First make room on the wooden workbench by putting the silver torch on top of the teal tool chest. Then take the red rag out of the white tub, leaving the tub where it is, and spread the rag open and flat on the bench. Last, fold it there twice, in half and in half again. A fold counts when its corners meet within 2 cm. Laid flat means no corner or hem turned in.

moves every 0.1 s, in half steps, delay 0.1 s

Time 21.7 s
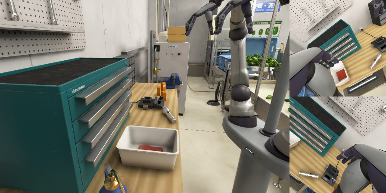C519 R573492492500600500400500509106t516488636i528615637m505616638r482616634 L587493429501600499600499491106t517512636i528385637m505384638r482384634

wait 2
Lr501510502
Lr504541499
Lr506568479
Lr505566459
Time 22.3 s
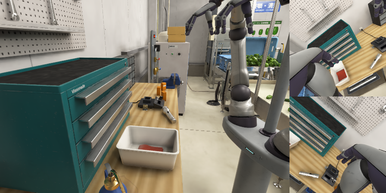C519 R573492492500600500400500509106t516488636i528615637m505616638r482616634 L587493429501600499600499491106t517512636i528385637m505384638r486428631

Lr503538464
Lr501514481
Lr500505490
Lr500503492
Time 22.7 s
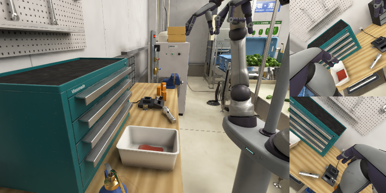C519 R573492492500600500400500509106t516488636i528615637m506616638r482616634 L587493429501600499600499491106t517512636i528385637m505384638r489467595

hold
Rr501490502 Lr500501497
Rr504459498
Rr506432479
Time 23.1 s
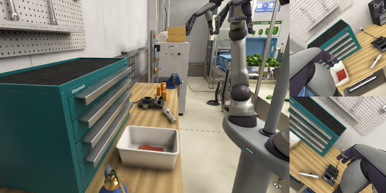C519 R573492492500600500400500509106t516488636i528615637m505616638r484599636 L587493429501600499600499491106t517512636i528385637m506384638r489469589

Rr505434459
Rr503462465
Rr501485476
Rr500495488
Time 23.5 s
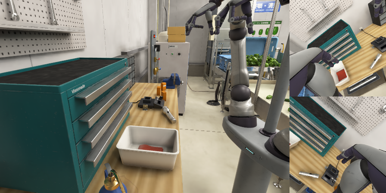C519 R573492492500600500400500509106t517488636i528615637m505616638r489534595 L587493429501600499600499491106t517512636i528385637m506384638r489469588

Rr500497493
R494514498500498500500t500506501i499494501m500494500 L489512494t500494501i499506501m500506500
R482538494503496500500t500511501i499489501m500488500 L471528488497500500500t500489501i499511501m500512500
R471560488504492501500t500512501i499488500m500488500 L455546480495502504500t500488501i499512500m500512500
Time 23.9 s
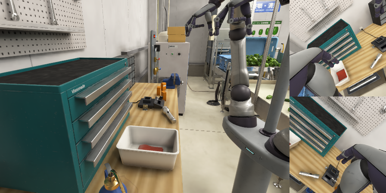C519 R571496491500600501400500507098t517494637i528608639m506609638r489531589 L584496427501600498600499491098t517506637i528392638m505391638r489469588

R465576486504490501500t500512500i499490499m500488500 L443558476494502505500t500488500i499510500m500512500
R461586485504488501500t500511500i499490500m500488500 L437566471494500505500t500489500i499510500m500512500
R458588485504488501500t500511500i499488500m500488500 L432570473494500505500t500489500i499511500m500512500
R459588484503488502500t500512500i499488500m500488500 L434570471494502505500t500488500i499510500m500512500
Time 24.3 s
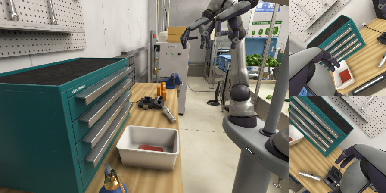C519 R563514488500600505400500499069t517509637i526594638m506594638r489531589 L570510421498600494599501490069t517491637i526406638m506407638r489469588

R458590482503490502500t500510500i499489500m500489500 L434570471494502505500t500490500i499510500m500511500
R459590484504490501500t500508500i500495500m500495500 L435570470494500505500t500492500i500504500m500505500
R458590482504488501500t500502500i500497500m500497500 L434572471494500505500t500498500i500505500m500503500
R458588485503488502500t500502500 L435572472494502505500t500498500
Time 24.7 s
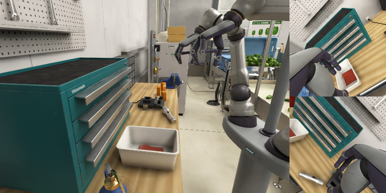C519 R554533485499600508400500490049t517519637i525584638m505584638r489531589 L556525415495599489599503489049t517481637i526414638m506416638r489469588

R457590484504488501500t500506499i500494499m500495499r500500498 L435574472494502505500t500492499i499507499m500506499r500501498
R458590482504488501500t500501500i500499500m500499500r500500499 L437574474494500505500t500499500i500501500m500501500r500500499
R458590482503488502500 L437574474494500505500i500499500m500499500r500500501
R461590485503488502500r500500501 L437576474494502505500r500499501
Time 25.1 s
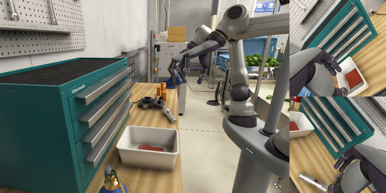C519 R546551482498599511402500482043t517521637i525581638m505581638r489531587 L544540409493599485599505488043t517478637i525418638m506419638r489470587

R464590485504490501500m500501500 L440576473494502505500t500501500
R467594487504492501500 L441578474494502505500
R475596490502494501500 L441578474494502505500
R484596495500496503500 L438578475495500504500
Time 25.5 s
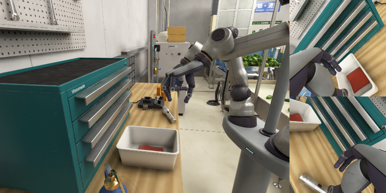C519 R537574479497599514403500475046t517520637i525582638m506583638r489531588 L529559402490597480599508486046t517480637i525417638m505417638r489469588

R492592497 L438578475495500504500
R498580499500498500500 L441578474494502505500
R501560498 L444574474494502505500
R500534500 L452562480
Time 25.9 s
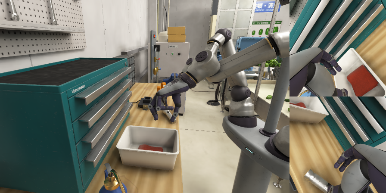C519 R536590478496599514403500474046t517520637i525582638m505583638r489531588 L518574397488596476599509485046t517480637i525417638m506417638r489469588

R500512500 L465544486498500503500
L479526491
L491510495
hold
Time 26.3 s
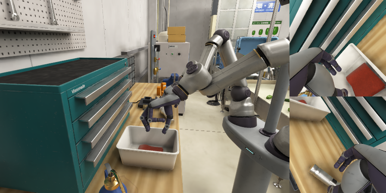C519 R537593478496599514404500474046t517520637i525582638m505583638r489531588 L511582394487596475598510485046t517480637i525417638m505417638r489469588

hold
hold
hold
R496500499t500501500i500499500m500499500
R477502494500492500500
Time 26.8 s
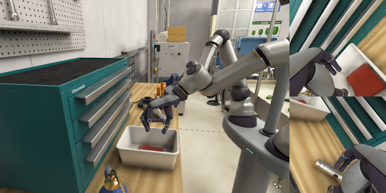C519 R537593478496599514404500474046t517520637i525582638m505583638r489531588 L511582394486596475598510485046t517480637i525417638m506417638r489469588

R457506490500484500500
R453514489500482500500
R457522490500484500500
R472532496498488499500
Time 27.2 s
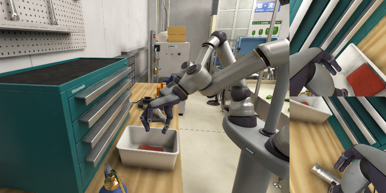C519 R528595476495599513407500463044t517521637i525582638m505582638r489531588 L511582394486596475598510485046t517480637i525417638m505417638r489469588

R488536503
R494538505
R498540503
R499538504
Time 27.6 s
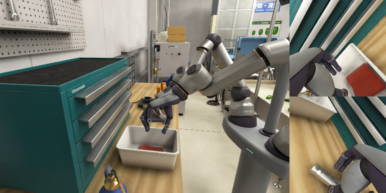C519 R525602476495599513408501460044t517521637i525582638m506582638r489531588 L511582394486596475598510485046t517480637i525417638m505417638r489469588

R499534504
R498520503
R499506502
hold
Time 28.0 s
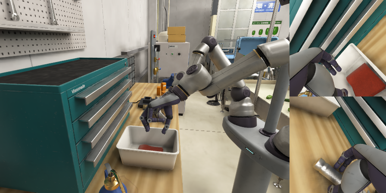C519 R525609477495599513408500460044t517521637i525582638m505582638r489531588 L511582394486596475598510485046t517480637i525417638m506417638r489469588

Rt500503500i500497500m500497500
Rt500509500i499491500m500492500
Rt500512500i499488500m500488500
Rt500502500i500498500m500498500
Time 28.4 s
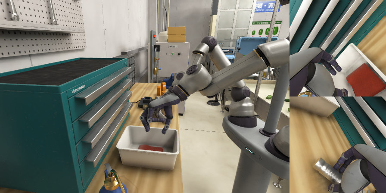C519 R525609477495599512408500460033t517527637i525575638m506576638r489531588 L511582394486596475598510485046t517480637i525417638m505417638r489469588

Rt500506498i500498499m500498499r500500498
Rt501515495i500493497m500495497r500499495
Rt502523493i499488497m500490496
Rt502520494m500490496r500499495
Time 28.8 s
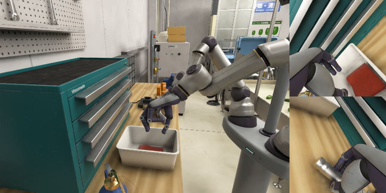C519 R525609477495599512408500460025t517532636i524573638m506573637r489530584 L511582394486596475598510485046t517480637i525417638m506417638r489469588

Rt501520494i499488497m500490496r500499495
Ri499488496r500499495
Rr500499495
Rt502521494r500499495
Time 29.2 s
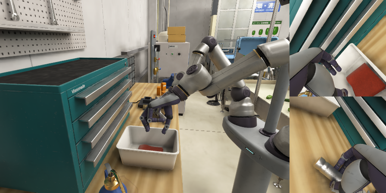C519 R525609477495599512408500460024t517531636i524572638m506572637r489529579 L511582394486596475598510485046t517480637i525417638m506417638r489469588

Rr500499495
R500496500r500500495
R500472500
R500446500
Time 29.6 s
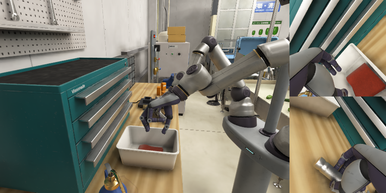C519 R525607477495599512408500460024t517531636i524572637m505572637r489528572 L511582394486596475598510485046t517480637i525417638m505417638r489469588

R497428498500500503500
R492418497501502506500
R486414495499504507500
R479410491497506510500t501521493i499487497m500492498r500500499
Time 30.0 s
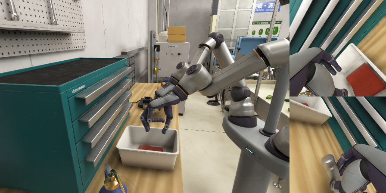C519 R523590476492599512408497461021t517533636i524572637m505568635r489528571 L511582394486596475598510485046t517480637i525417638m506417638r489469588

R470406487498508516500
R462404483497508520500i499484496m500497500
R461404482494510521500
R459402484494510521500
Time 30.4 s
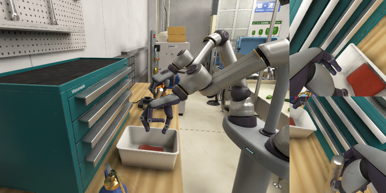C519 R515569473479597509407483468019t516534636i524573638m506566636r489528571 L511582394486596475598510485046t517480637i525417638m506417638r489469588

R459402484496510522500
R459404484496510522500
R459404484496510522500
R459404484496510522500
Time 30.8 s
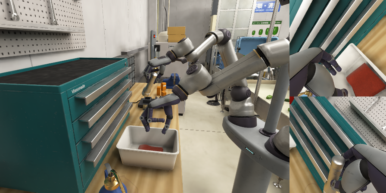C519 R506550469467594508408470475019t516534636i524573638m506566636r489528571 L511582394486596475598510485046t517480637i525417638m506417638r489469588

R461404482496510522500
R461406482494510521500
R458404482496510522500t503520494i499483495
R452410483496508522500
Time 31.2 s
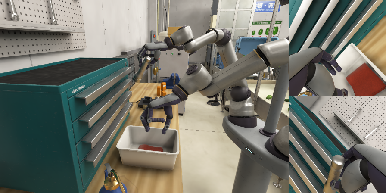C519 R497529466453588507412455483019t516534636i524573638m505566636r489528571 L511582394486596474598510485046t517480637i525417638m506417638r489469588

R441418482494508523500
R427428483495508526500
R412446482496506528500t502524492i499488496m500497498
R403474485496504525500t501509497i500497499m500494498
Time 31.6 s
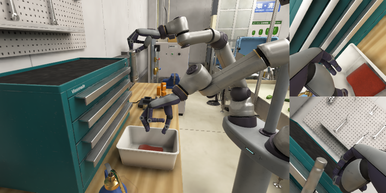C519 R483512462440580507420441490000t518548632i523560635m505563635r489528571 L511582394486596474598510485046t517480637i525417638m506417638r489469588

R396492487497502523500t499486505i501508503m500505503r500502512
R415502492499500517500
R457504497500500510500r500502510
Rr500501508
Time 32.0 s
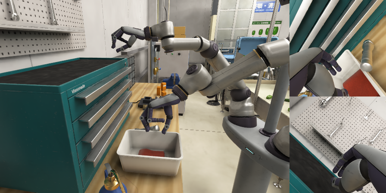C519 R464510459430571506429430493015t517537637i524568638m506567637r489530582 L511582394486596475598510485046t517480637i525417638m505417638r489469588

R497500500
hold
hold
R500500500
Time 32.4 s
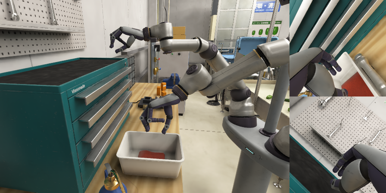C519 R463510459429570506429430493016t517535637i524568638m505568637r489530588 L511582394486596475598510485046t517480637i525417638m506417638r489469588

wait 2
R497502500
R494506501
R493508499
R493508499
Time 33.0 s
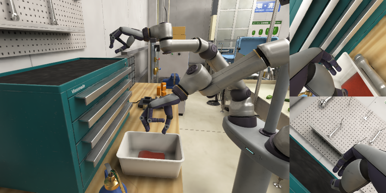C519 R463510459429570506429430493016t517535637i524568638m505568637r489530588 L511582394486596475598510485046t517480637i525417638m505417638r489469588

R493508499
R493508499
R493508499
R493508499
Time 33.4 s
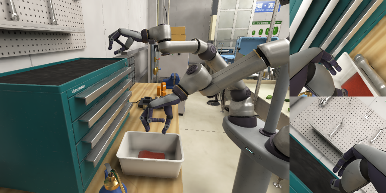C519 R461512459429570506429430493016t517535637i524568638m505568637r489530588 L511582394486596475598510485046t517480637i525417638m505417638r489469588

R493508499
R493508499
R492508501
R492508501
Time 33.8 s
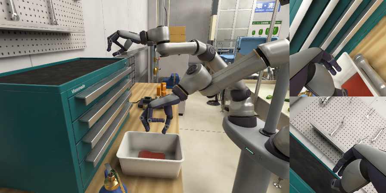C519 R460514459429570506429429493016t517535637i524568638m506568637r489530588 L511582394486596475598510485046t517480637i525417638m505417638r489469588

R493508499
R493508499
R493508499
R492506501
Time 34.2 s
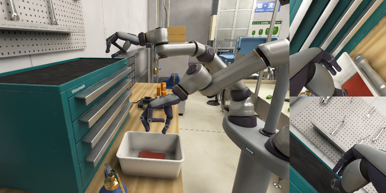C519 R458516459429570506429430493016t517535637i524568638m505568637r489530588 L511582394486596475598510485046t517480637i525417638m505417638r489469588

R493506499
R493508499
R493508499
R493508499
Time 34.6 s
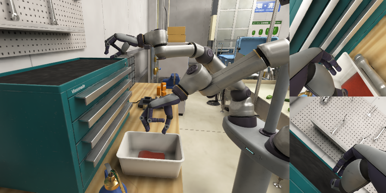C519 R456517459429570506429430493016t517535637i524568638m505568637r489530588 L511582394486596475598510485046t517480637i525417638m505417638r489469588

R493508499
R493508499
R492508501
R492508501
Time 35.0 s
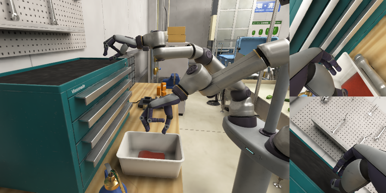C519 R455519459429570506429430493016t517535637i524568638m505568637r489530588 L511582394486596475598510485046t517480637i525417638m506417638r489469588

R493508499
R493508499
R493508499
R493508499
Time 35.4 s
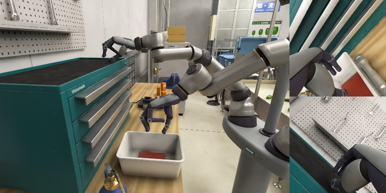C519 R453521459429570506429430493016t517535637i524568638m506568637r489530588 L511582394486596475598510485046t517480637i525417638m506417638r489469588

R493508499
R492508501
R490510500
R503498500
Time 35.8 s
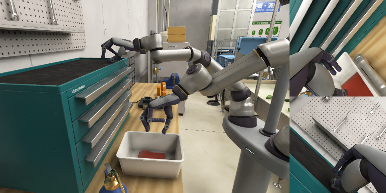C519 R452522459429570506430429493014t517538636i524568638m505568637r489530588 L511582394486596475598510485046t517480637i525417638m505417638r489469588

R506498499t499496501
Rt499495501
Rt500498500
hold
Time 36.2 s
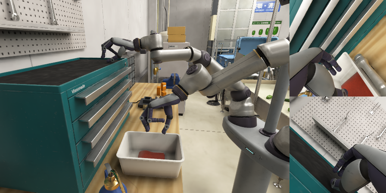C519 R452522459429570506429429493015t516536636i524568638m505568637r489530588 L511582394486596475598510485046t517480637i525417638m506417638r489469588

hold
R508478499t500492501i500504500m500505500 L499498502498508496500t500495500i500505500m500504500
R520454498t500485500i501510500m500511500 L498498506493516492500i499506500m500505500
R532442497t500484500i501514500m500514500 L497496508490522490500t500495500i499506500m500505500
R539448495501500498500t500491500i501510500 L497494508490526487500t500499500i500501500m500502500
